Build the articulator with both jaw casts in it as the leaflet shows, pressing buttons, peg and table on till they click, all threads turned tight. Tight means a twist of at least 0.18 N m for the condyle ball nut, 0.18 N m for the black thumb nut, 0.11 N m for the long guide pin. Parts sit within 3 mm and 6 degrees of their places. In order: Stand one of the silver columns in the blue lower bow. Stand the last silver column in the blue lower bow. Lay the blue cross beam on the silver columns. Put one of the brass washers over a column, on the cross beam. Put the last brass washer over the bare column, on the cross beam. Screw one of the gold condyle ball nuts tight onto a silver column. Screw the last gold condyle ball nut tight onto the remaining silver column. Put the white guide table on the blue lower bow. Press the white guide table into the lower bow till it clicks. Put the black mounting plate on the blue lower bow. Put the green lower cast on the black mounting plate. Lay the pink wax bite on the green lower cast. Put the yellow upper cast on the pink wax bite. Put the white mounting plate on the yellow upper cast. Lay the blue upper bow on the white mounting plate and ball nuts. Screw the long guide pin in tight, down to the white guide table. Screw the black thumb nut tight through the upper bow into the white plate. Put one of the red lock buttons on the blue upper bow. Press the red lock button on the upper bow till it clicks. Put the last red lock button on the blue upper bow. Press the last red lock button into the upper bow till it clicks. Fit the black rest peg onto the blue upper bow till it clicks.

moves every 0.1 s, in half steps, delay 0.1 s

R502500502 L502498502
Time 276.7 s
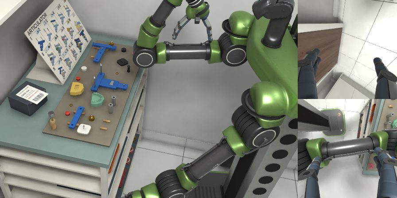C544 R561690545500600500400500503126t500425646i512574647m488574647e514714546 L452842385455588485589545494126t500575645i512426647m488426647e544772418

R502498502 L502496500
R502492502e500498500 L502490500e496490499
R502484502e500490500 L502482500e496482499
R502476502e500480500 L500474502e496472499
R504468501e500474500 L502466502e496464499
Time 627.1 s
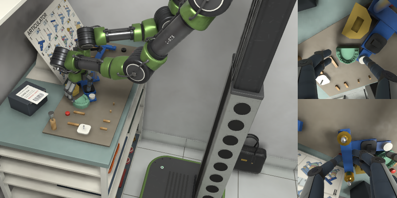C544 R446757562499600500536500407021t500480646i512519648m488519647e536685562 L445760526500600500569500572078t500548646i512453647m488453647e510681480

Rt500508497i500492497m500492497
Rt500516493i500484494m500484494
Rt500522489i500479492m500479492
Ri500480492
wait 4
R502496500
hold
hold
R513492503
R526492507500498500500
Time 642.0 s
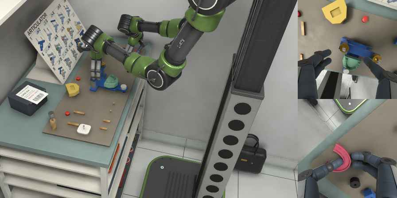C544 R504776623500600500430500429017t500482629i512517631m488517630e565693575 L459748551500600500501500600078t500548645i512453647m488453647e528688481

Rt500504500i500495500m500495500 L369544450500440502500
Rt500500501i500495500m500495500 L400548460500456502500
Rt500501499i500499499m500500499 L431544472500470502500
Rt500503498i500499498m500499498 L457532482500482502500
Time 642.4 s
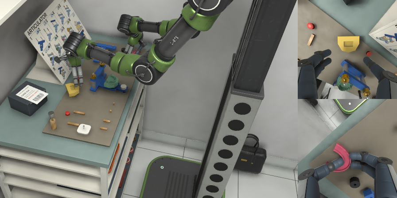C544 R503776623500600500430501429011t500484629i512512631m488512631e565693575 L437753543501600501466500594078t500548645i512453647m488453647e517684483

hold
Rt500504499i500498499m500498499 L493508495
hold
L502500498
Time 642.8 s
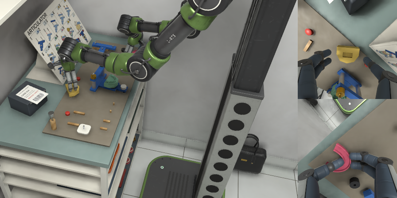C544 R503776623500600500430500429011t500484628i512513630m488513630e565693575 L432757541500600501459499591078t500548645i512453647m488453647e513682484

hold
hold
R502490498
R501480496500504500500
R498468488500520502500
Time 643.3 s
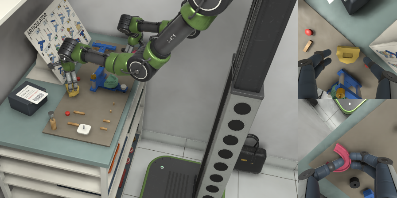C544 R503776623500600500430500429011t500485629i512513631m488513630e565693575 L432757541500600501459499591078t500548645i512453647m488453647e513682484

R495460477504542507500
R491456459509566523500
R489456445512582538500
R489460437511590553500
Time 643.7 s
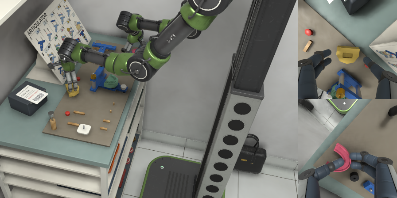C544 R502770620496600502418498443011t500485629i512513631m488513630e566693574 L432757541500600501459499591078t500548645i512453647m488453647e513682484

R490464435507594562500
R490466435493600557500
R486466433478604550500
R482468434463606538500
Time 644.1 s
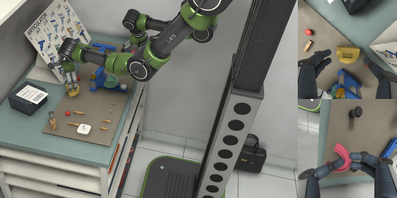C544 R500765610471594515405472488011t500485629i512513631m488513630e579694568 L432757541500600501459499591078t500548645i512453647m488453647e513682484

R480472435455606530500
R482474434449606521500
R480474435446606515500
R480476435444608508500
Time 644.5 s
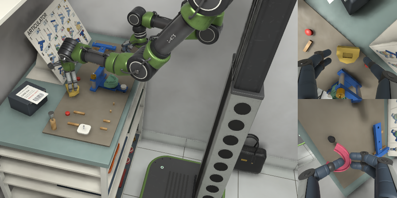C544 R496760600462591516422459548011t500485629i512513631m488513630e583694566 L432757541500600501459499591078t500548645i512453647m488453647e513682484

R480478435445608499500
R480480435447608491500
R478482435451608482500
R476484435458610474500
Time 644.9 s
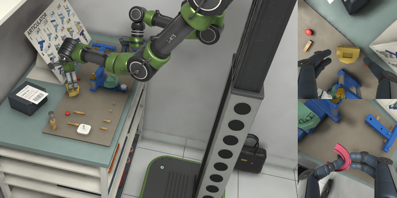C544 R493757590468594510466479592011t500485629i512513631m488513630e584694566 L432757541500600501459499591078t500548645i512453647m488453647e513682484

R478486433463610469500
R477488429471612467500
R478490423477614470500
R477496419485616477500
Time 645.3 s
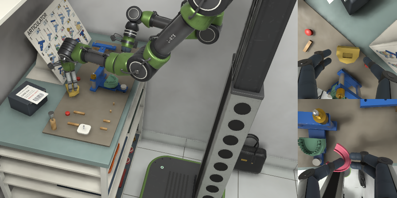C544 R490755580488599504523499597011t500485629i512513631m488513630e583694567 L432757541500600501459499591078t500548645i512453647m488453647e513682484

R476502415491616486500
R476510415494608493500
R477516419496596499500
R482518432496574503500
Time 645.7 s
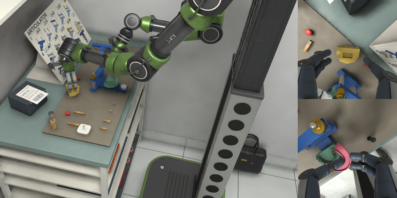C544 R486755567501600502576498565011t500485629i512513631m488513630e585694568 L432757541500600501459499591078t500548645i512453647m488453647e513682484

R485518448496552503500
R491512467498530502500
hold
hold
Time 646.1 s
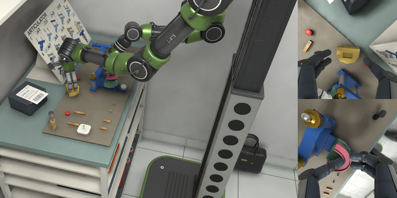C544 R483758558501600500594499535011t500485629i512513631m488513630e585694570 L432757541500600501459499591078t500548645i512453647m488453647e513682484

hold
hold
hold
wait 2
R502504502503506505500
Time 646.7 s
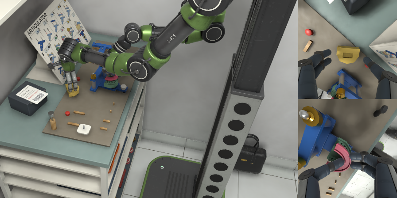C544 R483758557500600500594500533011t500485629i512513631m488513630e585694570 L432757541500600501459499591078t500548645i512453647m488453647e513682484

R503508504506508509500
R502514502508508509500
R502516500
R502518500
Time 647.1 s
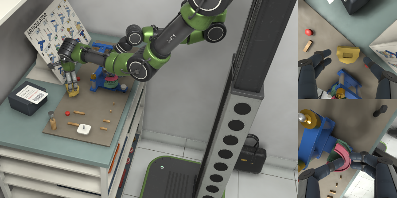C544 R483760558497600503595502530011t500485629i512513631m488513630e587694570 L432757541500600501459499591078t500548645i512453647m488453647e513682484

R502516500
hold
hold
R502502500
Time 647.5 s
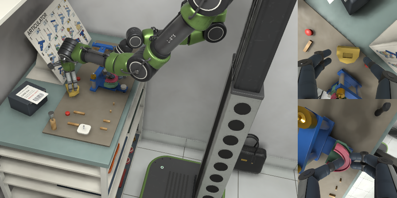C544 R483762558496600504595502530011t500485629i512513631m488513630e587694570 L432757541500600501459499591078t500548645i512453647m488453647e513682484

hold
hold
hold
Rt500502499i500499499m500499500 L502514502498500500500
Rt500501500i500499500m500499500 L503530504
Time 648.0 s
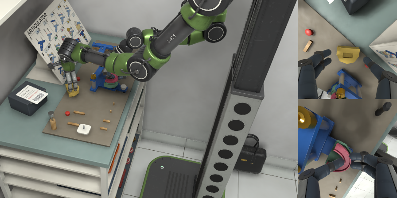C544 R483762558496600504595502530011t500485629i512513631m488513630e587694570 L432757541500600501459499591078t500548645i512453647m488453647e513682484

Rt500498500i500502500m500502500 L503544504
R502496500t500497500i500503500m500503500 L502550502
R502480500500502500500t500496500i500504500m500504500 L500544500
R500458500 L502534500t500496500i500504500m500504500
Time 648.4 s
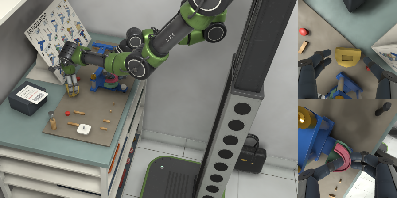C544 R483762558496600504595502530014t500483629i512514631m488514630e587694570 L432763541500600500459500591078t500548645i512453647m488453647e511681485

R496436511498506500500t500499500i500503500m500503500 Lt500488500i500512500m500512500
R490422531498512500500 L502508500t500496500i500502500m500503500
R477428568498522500500 Li500502500m500502500
R465442605498530498500 Lt500496500i500502500m500503500
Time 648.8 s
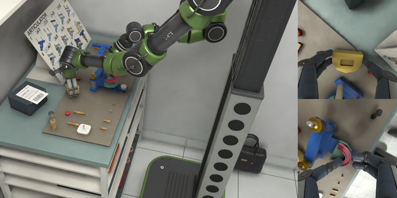C544 R482754560496600503596503527020t500481629i512518631m488518630e588693570 L432768541500600500459500591068t500543646i512458647m488458647e509679486

R454470640498538498500 Lt500490499i500508499m500508499
R446492660498544498500 Lt500485498i500511499m500511499
R442514673498548498500 Li500511499m500511499
R441526678498550498500 Lt500485498i500512499m500512499
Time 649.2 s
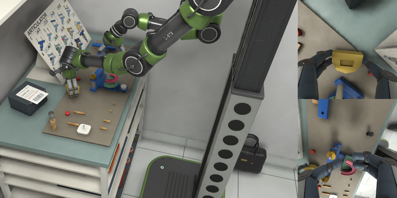C544 R476748578497600501600502508020t500481629i512518631m488518631e581694569 L432768541500600500459500591066t500542645i512459647m488459647e509679486

R443538675498548498500
R443542669500544498500
R450544651500538498500 L504498497
R456540632502530498500
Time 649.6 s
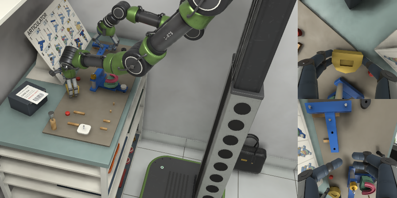C544 R466753606499600499598501482020t500481629i512518631m488518631e565693573 L431768541500600500459500591065t500541645i512459647m488459647e509679486

R467532599502522500500
R480522570502514500500
R489510537
R495504517
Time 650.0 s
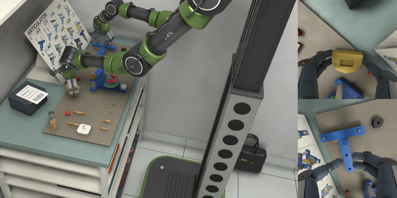C544 R460759624500600499595500469020t500481629i512518631m488518631e553690581 L432768541500600500459500591065t500541645i512459647m488459647e509679486

hold
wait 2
Rt500499500
Rt500493507i500507506m500506506
Rt500476516i500523515m500523515
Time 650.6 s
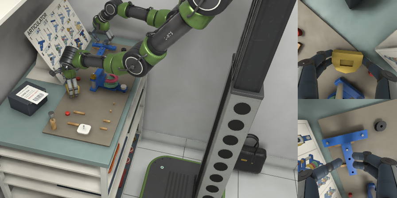C544 R459760627500600500595500467020t500481629i512518631m488518631e552690582 L432768541500600500459500591065t500541645i512459647m488459647e509679486

Rt500457517i500543517m500543517
Rt500456510i500547510m500548510
Ri500534501
Rt500483498m500517498
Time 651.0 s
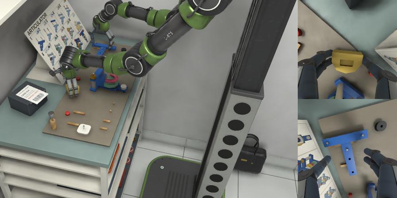C544 R459760626500600500595500467098t500442648i512557649m488557649e552690582 L432768541500600500459500591065t500541645i512459647m488459647e509679486

Ri500506498
hold
Rt500503500i500496500m500496500 L502496498
Rt500512500i500488500m500488500 L502482498
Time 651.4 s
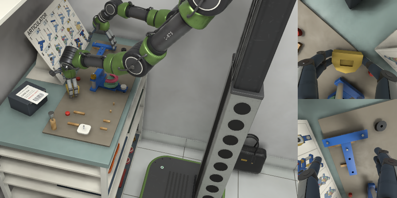C544 R459760626500600500595500467126t500425646i512573647m488574647e552690582 L432768541500600500459500591065t500541645i512459647m488459647e509679486

L502462500500502500500
Rt500510499i500489499m500491499 L504434499500506500500
Rt500510499i500489499m500491499 L509410502500512500500
Rt500511500i500489500m500490500 L524384505500522500500
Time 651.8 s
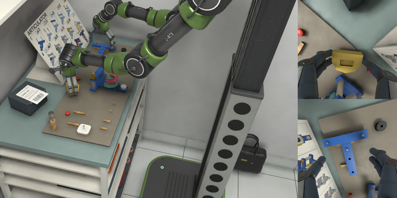C544 R459760626500600500595500467107t500437646i512561647m488561647e552690582 L432764542500600500460500591065t500541645i512459647m488459647e511681485

Rt500512500i500488500m500489500 L543368511500534500500
Rt500512500i500489500m500489500 L572368522500544500500
Rt500504500i500495500m500490500 L596384531500552500500
Rt500504500i500496500m500496500 L623416540500558498500
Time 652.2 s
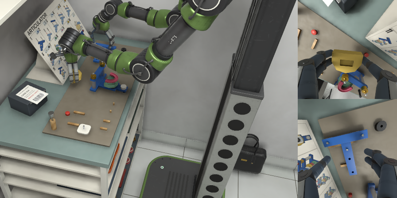C544 R459760626500600500595500467080t500451646i512547646m488549647e552690582 L437745543499600500474500597065t500541645i512459647m488459647e517684483

Rt500501500i500499500m500500499 L638452545500562498500
Rt500505500i500496500m500499500 L645496547500560498500
Rt500502500i500499500m500498500 L640532546500556498500
Rt500505500i500496500m500495500 L623558540500546498500
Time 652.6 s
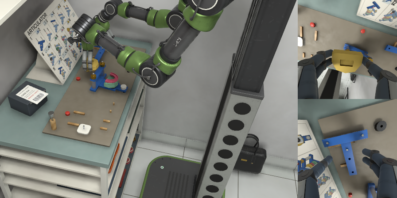C544 R459760626500600500595500467073t500455646i512544646m488545647e552690582 L456735550499600500506500600065t500541645i512459647m488459647e525688482

Rt500500499i500501500m500499500 L596570531500536498500
Rt500499500i500501500 L566564521502526498500
Rt500498500i500501500 L543550511502516500500
L524530505
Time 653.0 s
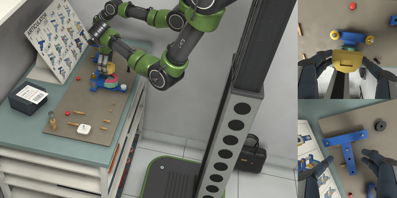C544 R459760627500600500595500467068t500457645i512542646m488542647e552690582 L473745556500600499528501596065t500541645i512459647m488459647e532690481

hold
hold
hold
hold
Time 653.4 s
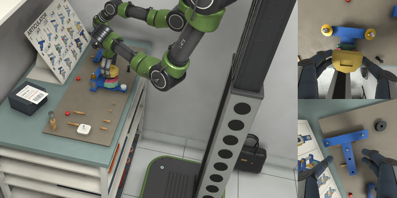C544 R459760626500600500595500467070t500456645i512543646m488543647e552690582 L476749557500600500531500595065t500541645i512459647m488459647e533690481

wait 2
Rt500505500i500495500m500495500 L502504498500498498500
L503512495
Rt500505500i500495500m500495500 L503516495500496498500
Ri500498500m500498500 L503516495
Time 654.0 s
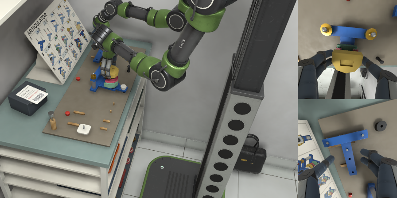C544 R459760626500600500595500467062t500460646i512539646m488539647e552690582 L476750557500600500530500595065t500541645i512459647m488459647e533690481

Rt500507499i500495499m500495499 L504516497
Rt500503500i500498500m500498500 L502514498500500500500
Rt500500501i500499500m500499500
Rt500498500
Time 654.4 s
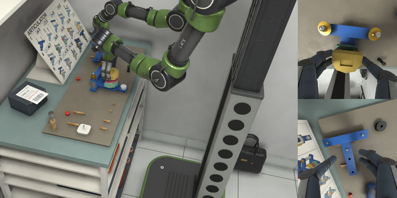C544 R459760626500600500595500467054t500464645i512536646m488536646e552690582 L476753557501600500529500596065t500541645i512459647m488459647e533690481

Rt500498500
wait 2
Rt500505500i500495500m500495500 L502500498t500493500i500506500m500506500
Lt500499500i500500501m500500501
Rt500505500m500495500 Lt500502500i500498500m500498500
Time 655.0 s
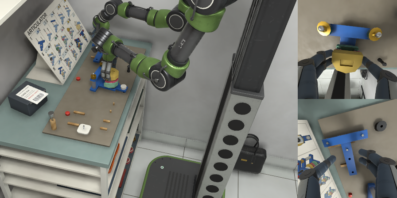C544 R459760626500600500595500467053t500464646i512534646m488534647e552690582 L476753557501600500530500596066t500542645i512458647m488458647e533690481

Rt500501500i500499500m500499500 Lt500503500i500497500m500497500
Rt500505499i500497500m500496500 Lt500504500i500497500m500497500
Rt500502500m500498500 Li500497500m500497500
Rt500504500i500497500m500497500 Lt500503500i500498500m500498500
Rt500500501i500500501m500499500
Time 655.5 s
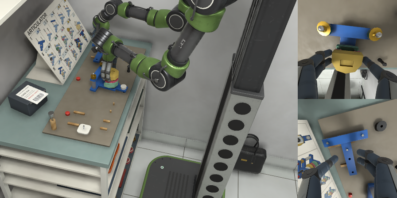C544 R459760627500600500595500467044t500469645i512530646m488530647e552690582 L476754557501600500530500595074t500546645i512455647m488455647e533690481

Ri500500501 L502488498t500501500
Rt500499500 L502472498
Ri500499500 L501458496t500495501i500504500m500504500
L500452488
